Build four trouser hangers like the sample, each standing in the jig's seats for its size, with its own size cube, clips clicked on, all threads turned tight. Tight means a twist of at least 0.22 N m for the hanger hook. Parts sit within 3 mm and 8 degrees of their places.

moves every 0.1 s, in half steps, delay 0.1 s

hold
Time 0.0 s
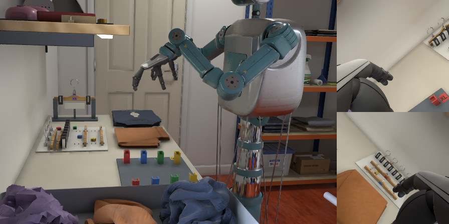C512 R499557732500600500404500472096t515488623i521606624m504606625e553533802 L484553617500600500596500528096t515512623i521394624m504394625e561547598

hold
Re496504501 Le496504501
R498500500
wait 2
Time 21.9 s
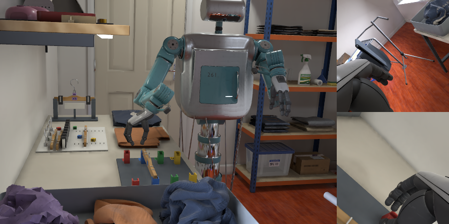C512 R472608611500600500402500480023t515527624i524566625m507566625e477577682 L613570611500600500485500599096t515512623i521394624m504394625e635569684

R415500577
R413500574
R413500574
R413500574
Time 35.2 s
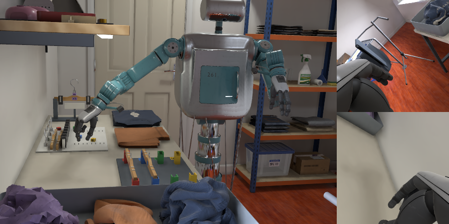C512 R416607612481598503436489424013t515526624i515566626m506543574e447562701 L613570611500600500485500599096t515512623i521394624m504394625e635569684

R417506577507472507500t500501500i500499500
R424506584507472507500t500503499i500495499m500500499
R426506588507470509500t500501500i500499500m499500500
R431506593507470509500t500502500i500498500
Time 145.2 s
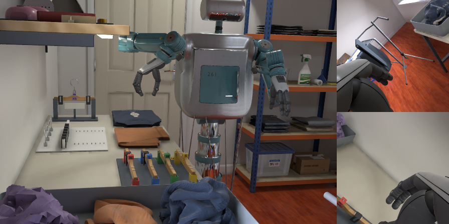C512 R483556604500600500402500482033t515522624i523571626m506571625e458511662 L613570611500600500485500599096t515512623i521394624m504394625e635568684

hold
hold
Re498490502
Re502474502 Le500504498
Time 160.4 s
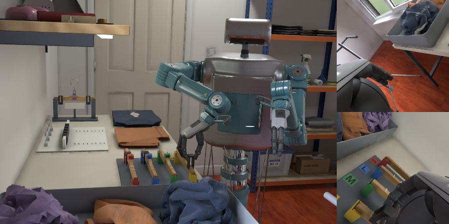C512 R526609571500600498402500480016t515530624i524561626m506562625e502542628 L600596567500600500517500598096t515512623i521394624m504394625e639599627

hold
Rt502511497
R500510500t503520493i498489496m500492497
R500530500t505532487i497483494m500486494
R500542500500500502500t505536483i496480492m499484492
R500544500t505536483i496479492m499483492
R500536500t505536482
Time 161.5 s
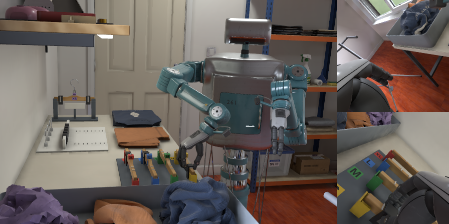C512 R526619571499600497402498480014t515532623i523561626m508561625e504547628 L600595567500600500517500598096t515512623i521394624m504394625e639599627

R500536500
R500536500
hold
hold
R500516500t504530488i497483494m497487495
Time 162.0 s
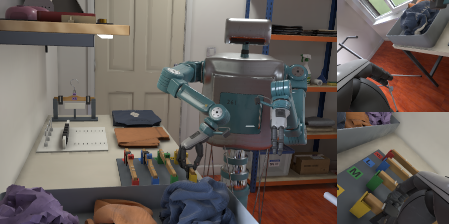C512 R526619571499600496402498481014t515531623i524560625m509561624e504548628 L600595567500600500517500598096t515512623i521394624m504394625e639599627

R500498500t502520493i498489496m498491497
R500496500t500507498i499496499m499497499
Rt500499500i499500500m501500499
Ri500501500m501501499
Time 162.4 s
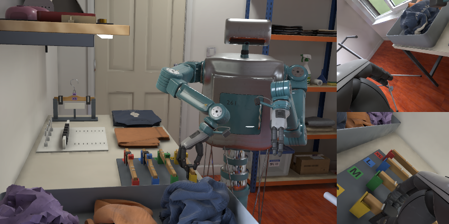C512 R526619571499600498402499480016t515530624i524561626m508562625e504547628 L600596567500600500517500598096t515512623i521394624m504394625e639599627

Rt500499499i500502499m501501499
Rt500499500m500502500
Rt500495500i500507500m500505500
Rt500492500i500509500m499508500
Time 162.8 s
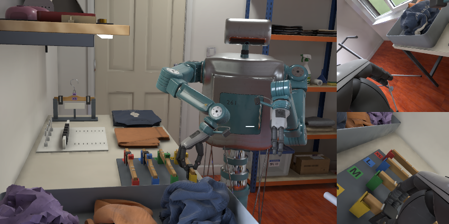C512 R526619571499600498402499480020t515528624i524563625m509564624e504547628 L600595567500600500517500598096t515512623i521394624m504394625e639599627

Rt500495500m498507500
Rm498504501
R500496500t500500501i500501500
R500468500
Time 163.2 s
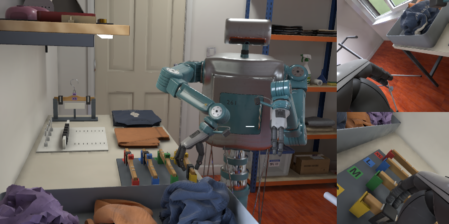C512 R526618571499600498402499480034t515522624i524572625m507571625e504547628 L600595567500600500517500598096t515512623i521394624m504394625e639599627

R494440501
R468424504e466452516
R437428508e449452527
R409454518e432466539
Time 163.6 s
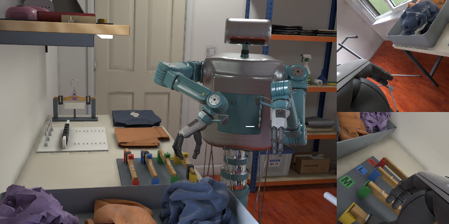C512 R521606572499600497402499480034t515522625i524572625m507571625e500541629 L600596567500600500517500598096t515512623i521394624m504394625e639599627

R396484525e422486550
R391500528502498500500e424494554
R391506530e429498557
R389506532e433500561
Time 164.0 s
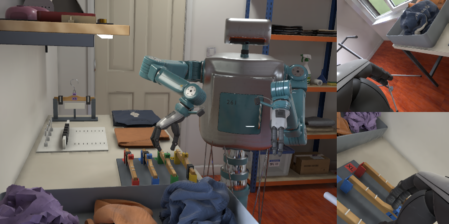C512 R500602577500600498402499479034t515522625i524572625m507571625e485537639 L600596567500600500517500598096t515512623i521394624m504394625e639599627

R389506534e438502564
R392506536e444502566
R394506542e448504569
R395504546e452508571
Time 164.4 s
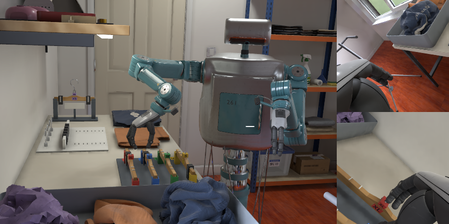C512 R477604584500600498402499479034t515522625i524572625m507571625e472537652 L600595567500600500517500598096t515512623i521394624m504394625e639599627

R395506548e457506574
R398506551
R400504555
R403506561
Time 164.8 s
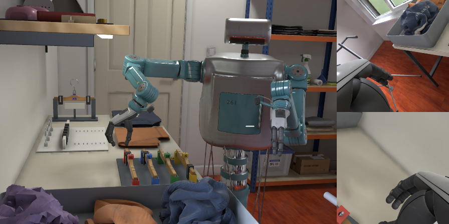C512 R456605595500600498402499479034t515522625i524572625m507571625e463538668 L600596567500600500517500598096t515512623i521394624m504394625e639599627

R405506562
R408506566
R410504568
R412504572502500500500
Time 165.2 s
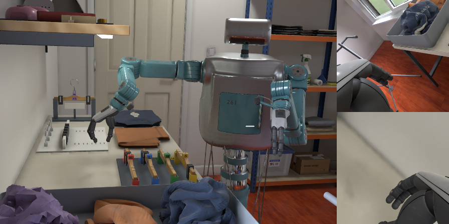C512 R436606608500600498402499479034t515522625i524572625m507571625e458541684 L600596567500600500517500598096t515512623i521394624m504394625e639599627

R415504575
R417506579
R420506583
R422506584
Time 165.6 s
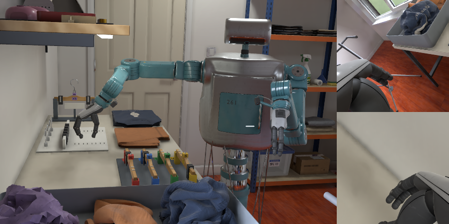C512 R418607624500600499402500479034t515522625i524572625m507571625e456544699 L600596567500600500517500598096t515512623i521394624m504394625e639599627

R424506586
R426506588e511518557
R429506590e513522553
R433506591
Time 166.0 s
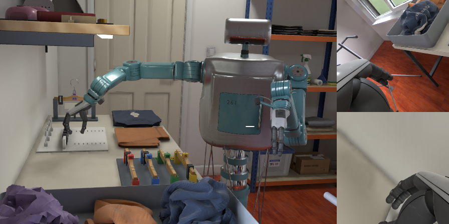C512 R403608643500600499402500479034t515522625i524572625m507571625e458547712 L600596567500600500517500598096t515512623i521394624m504394625e639599627

R433506593
R437510595
R443516592502500502500
R453526573
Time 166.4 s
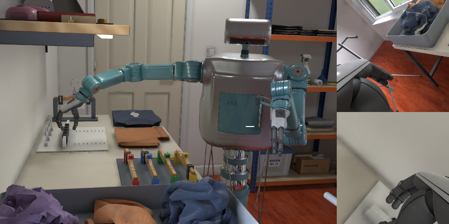C512 R389610662500600500402500479034t515522625i524572625m507571625e460550722 L600596567500600500517500598096t515512623i521394624m504394625e639599627

R464534547
R480524521
hold
hold
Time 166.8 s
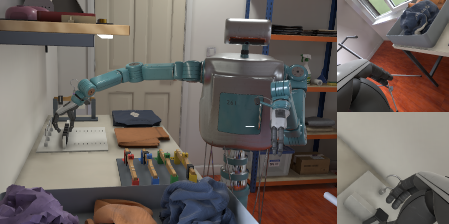C512 R383615671500600500402500479034t515522625i524572625m507571625e461550723 L600596567500600500517500598096t515512623i521394624m504394625e639599627

hold
hold
R500518498e499506494
R502534498e499508492
R502536498
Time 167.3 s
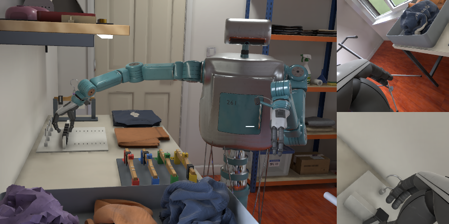C512 R383616671500600500402500479034t515522625i524572625m507571625e461551722 L600595567500600500517500598096t515512623i521394624m504394625e639599627

R502528500
R500516500
hold
R500500500
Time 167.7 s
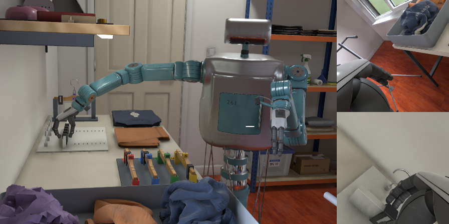C512 R383622670500600500402500479034t515522625i524572625m507571625e460551721 L600596567500600500517500598096t515512623i521394624m504394625e639599627

Rt500504500i500497500m500497500
Rt500506500i500495500m500495500
Rt500506500m500495500
Rt500505500i500495500m500495500
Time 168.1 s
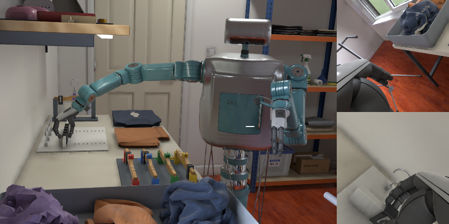C512 R383622670500600500402500479027t515526625i524568625m507568625e460551721 L600596567500600500517500598096t515512623i521394624m504394625e639599627

Rt500505500i500495500m500495500
Rt500505500i500495500m500495500
Rt500505500i500495500m500495500
Rt500503499i499499499m500499499
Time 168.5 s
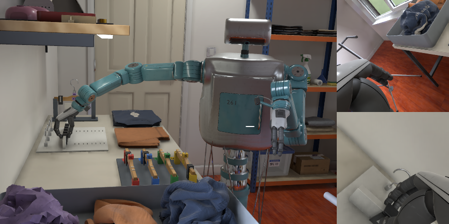C512 R383622670500600500402500479018t515530625i524563626m507563626e460551721 L600596567500600500517500598096t515512623i521394624m504394625e639599627

Rt500507498i499498499m499498499
Rt501511496i499496498m499496497
R500496500m499495498
R500468500t501511497i499494499m500494498
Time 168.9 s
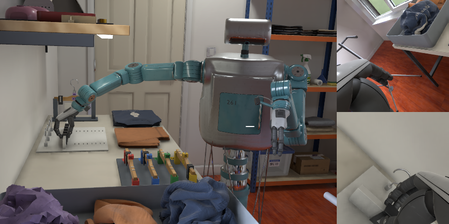C512 R383622670500600500402500479016t515531624i524563625m506563625e460551721 L600596567500600500517500598096t515512623i521394624m504394625e639599627

R500436500
R503408494
R508398481
R518410451500500498500
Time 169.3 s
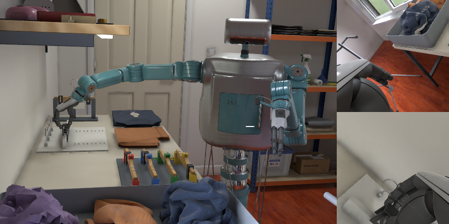C512 R384611670499600500402499479016t515531624i524563626m507563625e461551724 L600596567500600500517500598096t515512623i521394624m504394625e639599627

R529432424
R540462404
R548484399
R553496396
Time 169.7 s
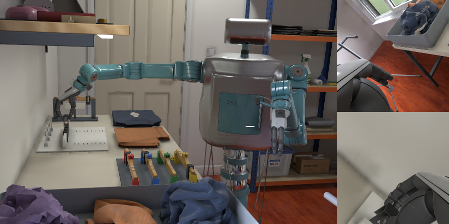C512 R390596654500600500402500479016t515531624i524563626m507563625e459548719 L600596567500600500517500598096t515512623i521394624m504394625e639599627

R556498398
R560500400
R564500401
R567500405
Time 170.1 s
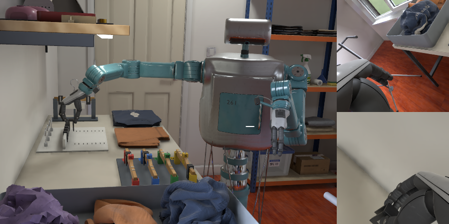C512 R401595635500600500402500479016t515531624i524563626m507563625e457545707 L600596567500600500517500598096t515512623i521394624m504394625e639599627

R569500409e498484434
R574500412e501478431
R578498414e507482429
R582498417e511486426
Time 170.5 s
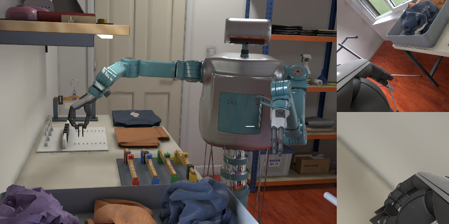C512 R417595613500600500402500479016t515531624i524563626m507563625e457541692 L600596567500600500517500598096t515512623i521394624m504394625e639599627

R585500421
R587500426
R592500430
R596500431
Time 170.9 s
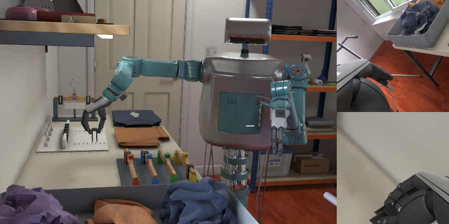C512 R433595599500600500402500479016t515531624i524563626m507563625e459539678 L600596567500600500517500598096t515512623i521394624m504394625e639599627

R597500435e529490430
R599500441e534488431
R602498447e538486433
R605498450
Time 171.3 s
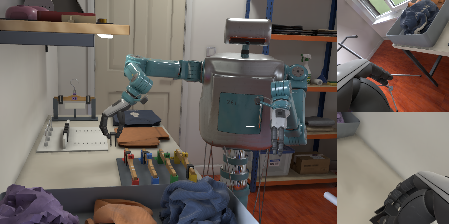C512 R456595584500600500402500479016t515531624i524563626m507563625e465537663 L600596567500600500517500598096t515512623i521394624m504394625e639599627

R605498456
R608500460
R610500462
R613500466e559496440
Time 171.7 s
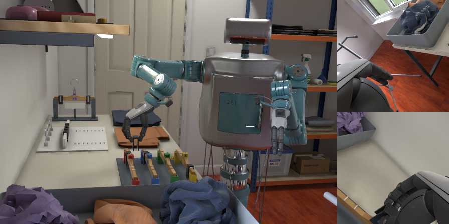C512 R478595575500600500402500479016t515531624i524563626m507563625e474536650 L600596567500600500517500598096t515512623i521394624m504394625e639599627

R611504470e563496442
R610516476e564504448
R603532483
R573546487500500500500
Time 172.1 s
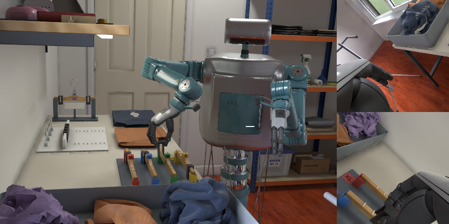C512 R501597569500600500402500479016t515531624i524563626m507563625e487536638 L600595567500600500517500598096t515512623i521394624m504394625e639599627

R539554493
R514538496
hold
R500500500
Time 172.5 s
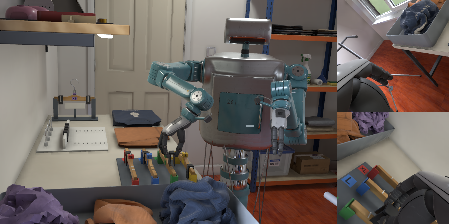C512 R509606567500600500402500479016t515531624i524563626m507563625e494542632 L600596567500600500517500598096t515512623i521394624m504394625e639599627

hold
hold
R500500500498500502500
R500502500497496504500t500510497
R502504500495496505500
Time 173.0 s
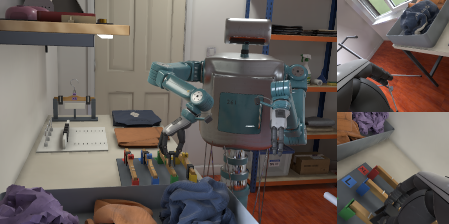C512 R509606567499600499402499479016t515531624i524563626m507563625e494542632 L600596567500600500517500598096t515512623i521394624m504394625e639599627

R500508500
R500510500
R500510500
R500508500
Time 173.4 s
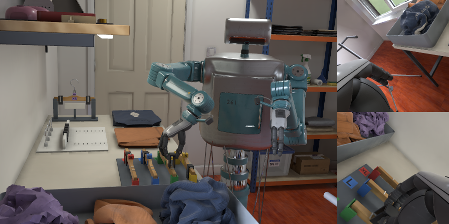C512 R509607567497600497403497478016t515531624i524563626m507563625e494542633 L600596567500600500517500598096t515512623i521394624m504394625e639599627

R500508500
R500508500
hold
hold
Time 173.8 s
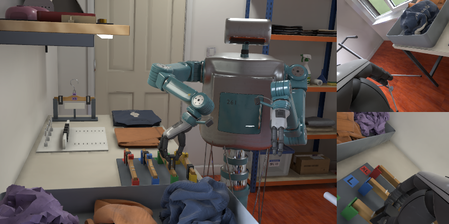C512 R509609567497600497403497478016t515531624i524563626m507563625e494543632 L600596567500600500517500598096t515512623i521394624m504394625e639599627

hold
R500520500t502519494i499491497m499490496
R500538500t503531487i498484494m499485493
R500546500t504537482i497482492m499482491
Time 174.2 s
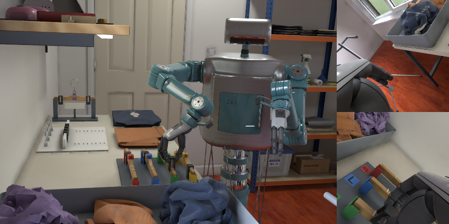C512 R509612567497600497403497478015t515532624i524562625m506562625e494544632 L600596567500600500517500598096t515512623i521394624m504394625e639599627

R500540500500502500500i497482492m499482491e509516495
R498534500t505536483
R498528500
R500526502
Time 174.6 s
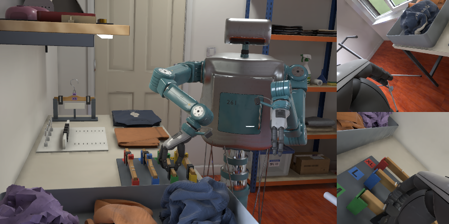C512 R509619567497600497402497479014t514532624i523562625m507562625e496548632 L600596567500600500517500598096t515512623i521394624m504394625e639599627

R498534502
R498536500t506537482i497482493
R498538500
hold
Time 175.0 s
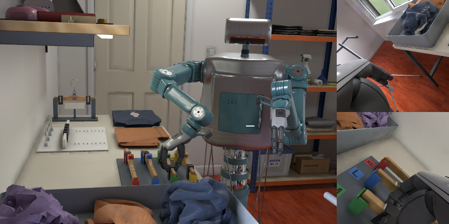C512 R509619567497600496402496479014t514533624i523561625m507562624e496549632 L600595567500600500517500598096t515512623i521394624m504394625e639599627

hold
R498516502t505531487i499485495m499485494
R498498502t503521492i500490497m499490496
R498496500t501507498i500496499m500496499
Rt499500500i499500500m500500499
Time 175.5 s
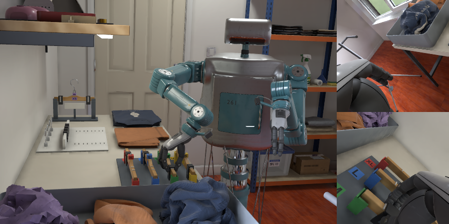C512 R509619567498600497402497479014t514532624i524562625m507562625e496549632 L600596567500600500517500598096t515512623i521394624m504394625e639599627

Rt499499500i499501500m500501500
Rt499499500i499502500m500502500
Ri499502500m500502500
Rt500494500i500506500m500506500
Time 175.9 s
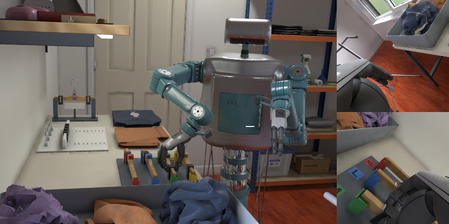C512 R509619567497600497402497479019t514529624i523563625m507564625e496549632 L600595567500600500517500598096t515512623i521394624m504394625e639599627

Rt501491499i500508500m500507500
Ri501506500
Rt501497500
R500494500
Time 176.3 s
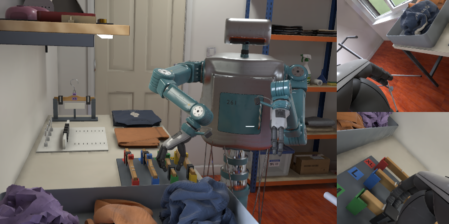C512 R509619567497600497402497479034t514521624i523571625m507571625e496549632 L600595567500600500517500598096t515512623i521394624m504394625e639599627

R500468500
R494440503e487462506
R471426510
R442428517
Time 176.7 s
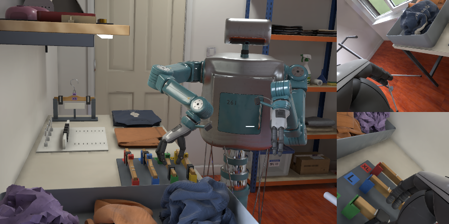C512 R508610568497600497402497478034t515522624i523571625m507571625e494545632 L600596567500600500517500598096t515512623i521394624m504394625e639599627

R417454527
R402482537
R396500541502500500500e433492561
R395506544e438494564
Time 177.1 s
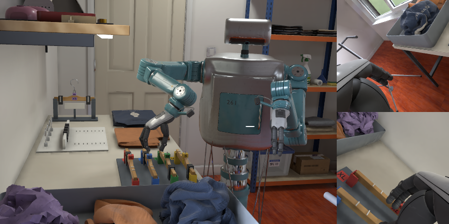C512 R490602574497600497402497479034t515522624i523571625m507571625e482540641 L600596567500600500517500598096t515512623i521394624m504394625e639599627

R397506545e442496568
R397508547
R400508551
R400508555502500498500
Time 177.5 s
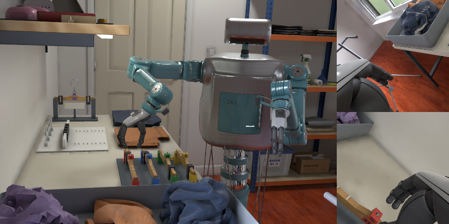C512 R468604583498600498402497478034t515522624i523571625m507571625e470539655 L600596567500600500517500598096t515512623i521394624m504394625e639599627

R402506557
R405506558
R407506562e471502576
R408506566
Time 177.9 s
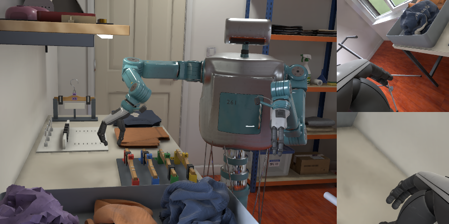C512 R448605596499600499402499478034t515522624i523571625m507571625e462541671 L600596567500600500517500598096t515512623i521394624m504394625e639599627

R412506570
R415506573
R417506577
R419506579
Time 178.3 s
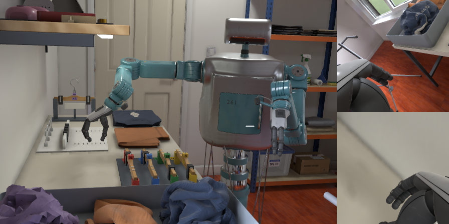C512 R430606611499600499402499478034t515522624i523571625m507571625e457542687 L600596567500600500517500598096t515512623i521394624m504394625e639599627

R421506581500500500500
R424504582
R428506586
R431506589
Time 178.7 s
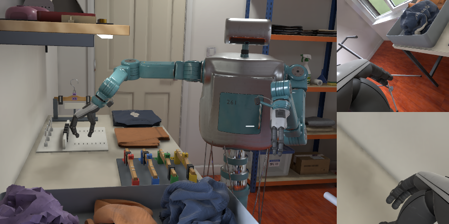C512 R414607628499600499402499478034t515522624i523571625m507571625e457545702 L600596567500600500517500598096t515512623i521394624m504394625e639599627

R433506591502500500500e512514563
R435506593e513516559
R439508594e515514555
R442506596e514512551
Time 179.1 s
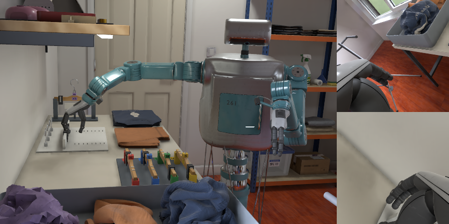C512 R400609647499600500402499478034t515522624i523571625m507571625e459548715 L600596567500600500517500598096t515512623i521394624m504394625e639600627

R444506598500500500500
R446508598
R450510599
R456514598
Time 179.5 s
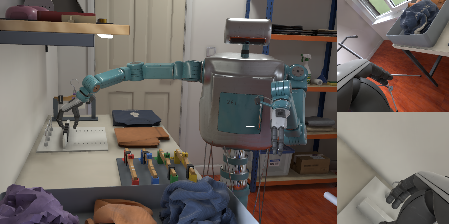C512 R389610667500600500402500478034t515522624i523571625m507571625e462549725 L600596567500600500517500598096t515512623i521394624m504394625e639599627

R464522579502500500500
R468528552
R481518523
R493506507e499510496
